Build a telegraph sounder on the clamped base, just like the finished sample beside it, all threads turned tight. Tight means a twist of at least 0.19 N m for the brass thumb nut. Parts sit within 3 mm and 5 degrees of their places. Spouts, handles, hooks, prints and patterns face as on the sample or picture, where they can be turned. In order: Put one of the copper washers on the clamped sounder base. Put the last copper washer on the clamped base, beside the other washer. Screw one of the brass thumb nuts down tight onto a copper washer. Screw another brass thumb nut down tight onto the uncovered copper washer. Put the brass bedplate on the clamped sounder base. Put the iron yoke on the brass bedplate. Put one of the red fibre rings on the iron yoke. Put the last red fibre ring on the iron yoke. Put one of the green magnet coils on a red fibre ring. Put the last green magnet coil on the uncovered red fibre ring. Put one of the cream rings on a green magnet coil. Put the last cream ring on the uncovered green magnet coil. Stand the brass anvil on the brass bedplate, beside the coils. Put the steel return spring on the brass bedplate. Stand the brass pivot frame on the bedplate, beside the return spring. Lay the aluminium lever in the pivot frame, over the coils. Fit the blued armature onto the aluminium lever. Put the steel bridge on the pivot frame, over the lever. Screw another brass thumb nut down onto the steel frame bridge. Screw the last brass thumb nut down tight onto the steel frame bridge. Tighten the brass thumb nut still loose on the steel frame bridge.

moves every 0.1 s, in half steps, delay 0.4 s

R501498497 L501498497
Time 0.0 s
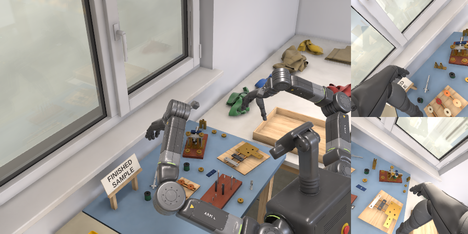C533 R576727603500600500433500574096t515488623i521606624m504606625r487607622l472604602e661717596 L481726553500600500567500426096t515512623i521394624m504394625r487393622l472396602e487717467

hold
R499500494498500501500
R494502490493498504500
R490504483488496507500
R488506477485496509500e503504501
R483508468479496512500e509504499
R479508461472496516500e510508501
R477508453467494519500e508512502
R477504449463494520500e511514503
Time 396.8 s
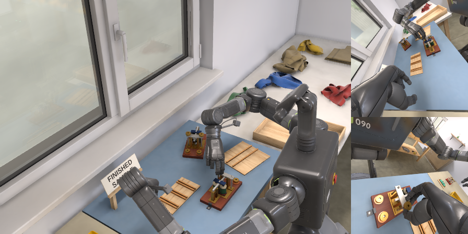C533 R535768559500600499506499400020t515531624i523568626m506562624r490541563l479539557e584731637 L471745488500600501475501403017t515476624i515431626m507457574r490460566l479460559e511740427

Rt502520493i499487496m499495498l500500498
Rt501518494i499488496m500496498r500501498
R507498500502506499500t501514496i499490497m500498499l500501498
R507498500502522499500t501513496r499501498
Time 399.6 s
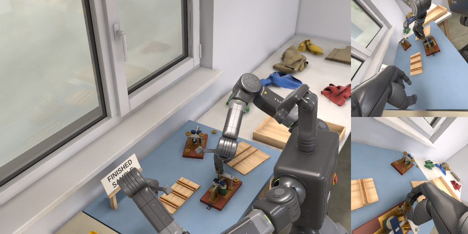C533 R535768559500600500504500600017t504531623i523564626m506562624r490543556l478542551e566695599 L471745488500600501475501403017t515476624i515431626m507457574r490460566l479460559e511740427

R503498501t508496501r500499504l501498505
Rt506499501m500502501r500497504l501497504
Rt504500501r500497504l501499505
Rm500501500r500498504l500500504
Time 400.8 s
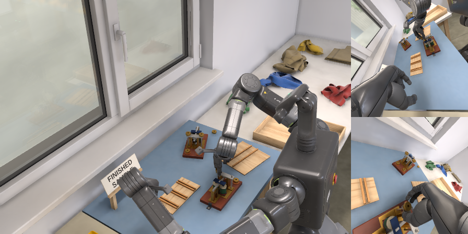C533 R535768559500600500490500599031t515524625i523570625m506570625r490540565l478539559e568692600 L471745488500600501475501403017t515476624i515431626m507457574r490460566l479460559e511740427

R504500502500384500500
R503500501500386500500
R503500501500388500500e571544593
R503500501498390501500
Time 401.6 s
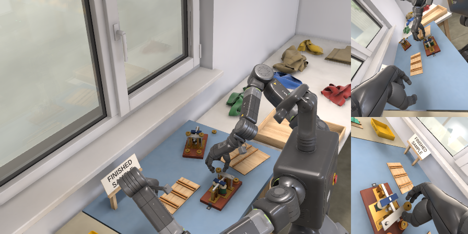C533 R535768559501600501401501488031t515524625i523570625m506570625r490540566l478539559e590701633 L471745488500600501475501403017t515476624i515431626m507457574r490460566l479460559e511740427

R501498502500422500500e495564519
R501498502500428500500t500504500i500496500m500496500e483580515
R504500502500442500500t500506500i500495500
R504500502498464501500t500506500i500495500m500496500
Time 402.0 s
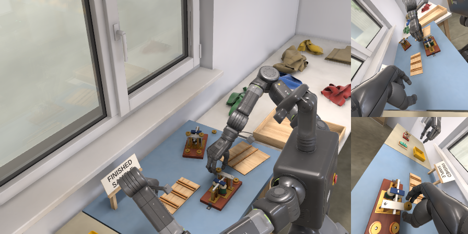C533 R535768559501600500426501433031t515523624i523570625m506570625r490540566l478539559e596708640 L471745488500600501475501403017t515476624i515431626m507457574r490460566l479460559e511740427

R503498501498500501500t500502499i500499500m501500500
R503498501501534502500t501509497i500496499m500496499r500501498l501500499e511468498
R503498501503560501500t502517494i499492497m500493497r500500497l501500497
R503496501500574500500t503523492i499489496m499490496r500500497e512438488
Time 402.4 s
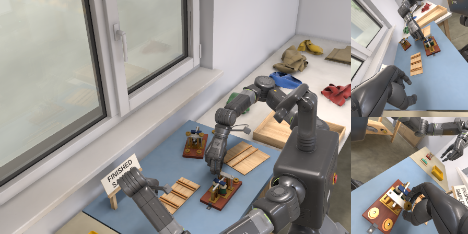C533 R535768559500600500458500409022t515528625i523565625m506566625r490540566l478539559e593720641 L471745489500600501475501403017t515476624i515431626m507457574r490460566l479460559e511740427

R502496499498580501500t503521493r500500497l500500497e504432479
R502496499499580503500t503521493i498490497m500491497r500500497
R500496500500578500500r500500497l500501498
R500496500500584500500t504519493m500492497r500500497l501501498e459464459
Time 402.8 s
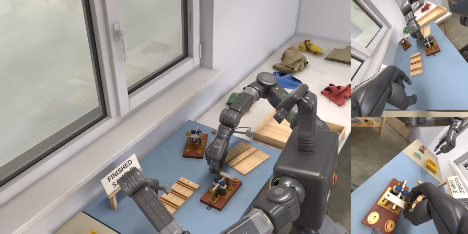C533 R535768559501600501429501430017t514532623i524563625m506564624r490540563l479540557e596711641 L471745488500600501475501403017t515476624i515431626m507457574r490460566l479460559e511740427

R501496502500596500500t504518494i498492498m499493497l500501498
R501496502501608502500t504515495i499493498m499494498r500501497l500501498e431452420
R501496502501614502500t503514496i499493498m500495498l500500498
R501496502500616500500t507513496i499494498l500501498e430462397
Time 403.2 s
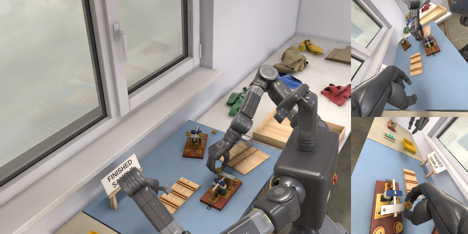C533 R535768559501600500402501480017t514531624i524563625m506563624r490540560l479540554e592701635 L471745488500600501475501403017t515476624i515431626m507457574r490460566l479460559e511740427

R500496500500618500500t511512497m500497499r499501499
R499496498500620500500t514510498m500499500
R500496496500618500500m500499500r499502499e451500417
R498496497500606500500t507506499i499496499r500501500
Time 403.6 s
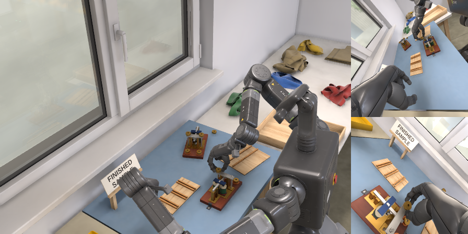C533 R535768559500600499416501555015t507532623i524563625m506561624r491541557l479541552e578693617 L471745488500600501475501403017t515476624i515431626m507457574r490460566l479460559e511740427

R496496498500578500500t498503499i500499500r500499500e471522466
R496498500500548500500t496501499i501500500m500501500e475538494
R498498501499522498500t498500500i501501500m500502500
R500498500499508498500t501499500i500502500m500502500
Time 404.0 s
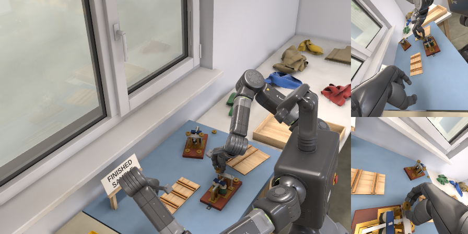C533 R536768559500600500483500599014t509532623i523563625m506560623r490542556l478542551e568692601 L471745488500600501475501403017t515476624i515431626m507457574r490460566l479460559e511740427

Rt502498500i500503500m500503500
Rt506494501i500504500m500505500r500500502l500498502
Rt510493501m500507500r500501504l500499503
Rt510494501i500503500m500505501r500499505l501497504
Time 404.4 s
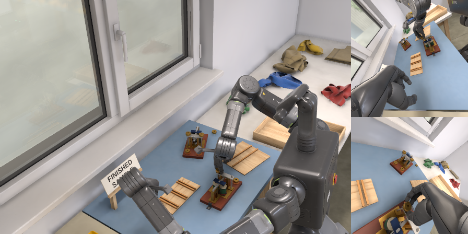C533 R535768559499600500505500600017t502531622i524564625m506562624r490541556l478542551e565697600 L471745488500600501475501403017t515476624i515431626m507457574r490460566l479460559e511740427

Rt506498501r500499503l501499505
Rr500500502l500500503
Rr500500502l500500503
Rr500500502
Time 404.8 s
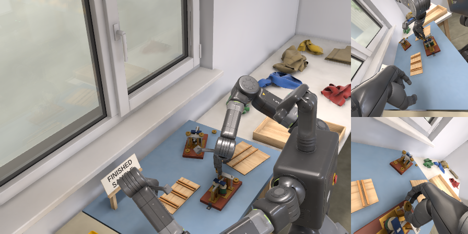C533 R535768559500600500505500600031t514524624i524569625m506570624r490540561l479539555e565697600 L471745488500600501475501403017t515476624i515431626m507457574r490460566l479460559e511740427

R503496501r500500502 L503494501
R503486501r500500502l501500501e498500501 L504486500e499494503
R504472500r500500502e501490502 L504472500e500484507
R505460501l500500501e504478500 L505458501e500474512
R505450501501500502500e508468498 L505446501e499468517
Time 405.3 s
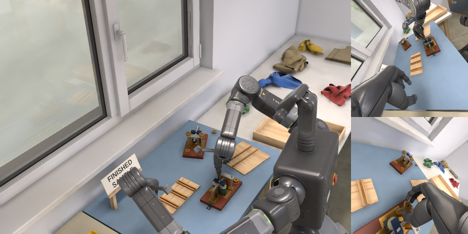C533 R535768559500600500505500600031t515524624i524570625m506570625r490540564l478539558e565697600 L471745488500600501475501403017t515476624i515431626m507457574r490460566l479460559e511740427

R503448501e508468498 L504446500e499466517
R503452501e505468497 L503452501e501466513
R503458501e505468497 L501458502e503464510
R501458502e504466495 L501458502e504462507
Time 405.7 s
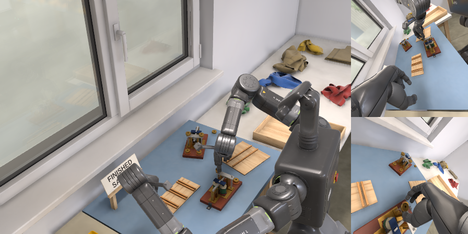C533 R535761559500600500505500600031t515524624i524570625m506570625r490540566l479539560e567693601 L471738488500600501475501403017t515476624i515431626m507457574r490460566l479460559e511735430

R501458502e504466495 L503456501e504462507
R503458501e505466497 L503456501e504462507
R503458501e503468498 L503456501e504462507
R503456501e503468498 L504456502e502460508
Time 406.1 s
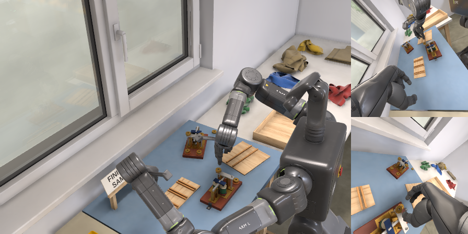C533 R535752559499600500505500600031t515524624i524570625m506570625r490540566l478539560e568686601 L471728488500600501475501403017t515476624i515431626m507457574r490460566l479460559e511727432

R503458501e502468499 L501456502e503460505
R503456501e502470499 L501456502e501462506
R503460501e500474500 L503460501e501466506
R503462501499500498500e498476501 L504462502e501468506
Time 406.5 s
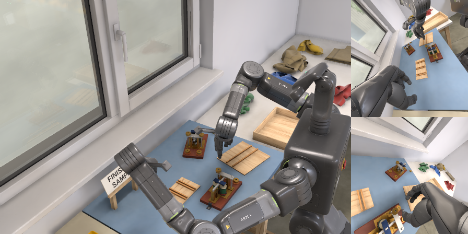C533 R535742559499600500505500600031t515524624i524570625m506570625r490540566l478539560e569678601 L472718488500600501475501403017t515476624i515431626m507457574r490460566l479460559e511718434

R503464501e497474499 L503462501e501466506
R501472502e497474499 L503472501e503472505
R503484501 L503484501e502486503
Le499498503
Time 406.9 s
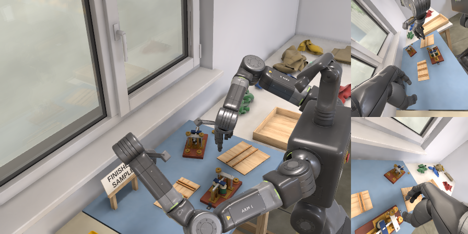C533 R535734559499600500505500600031t515524624i524570625m506570625r490540566l478539560e570673601 L471711488500600501475501403017t515476624i515431626m507457574r490460566l479460559e512711436

hold
hold
L504494502
Rt500499500i499501500m500501500
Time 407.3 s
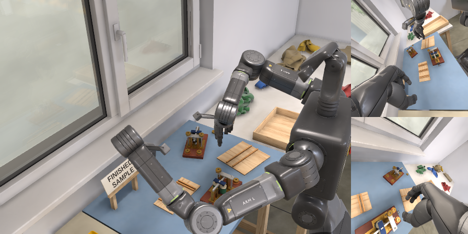C533 R535730559500600500505500600031t515524624i524570625m506570625r490540566l478539560e569669601 L471707488500600501475501403017t515476624i515431626m507457574r490460566l479460559e512708437

R502498508500498500500
R504502514500496500500e507486503
R504508526500490500500e515476514
R506512541500482500500e525472527
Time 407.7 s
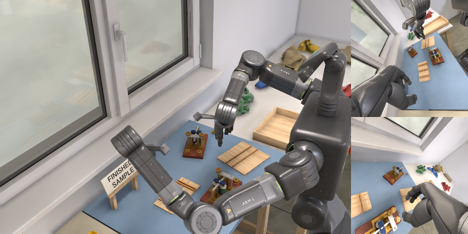C533 R535730559500600500505500600031t515524624i524570625m506570625r490540566l478539560e569669601 L471707488500600501475501403017t515476624i515431626m507457574r490460566l479460559e512708437

R506518557500472500500e535470540
R506522573499466503500e544480555
R508524579499464503500e551498570
R508528584500462500500e555510572
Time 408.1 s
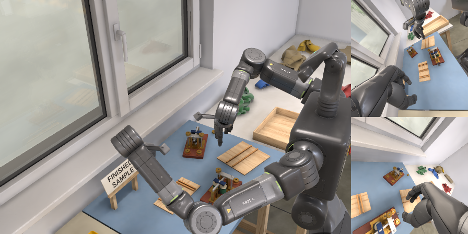C533 R535731562501600500500500600032t514523624i523570625m506571625r490540566l478539560e572666605 L471707488500600501475501403017t515476624i515431626m507457574r490460566l479460559e512708437

R506530585500462500500e561512571
R507528582500462500500e566522572
R507526582500462500500e573532573
R507528582500462500500e578534568
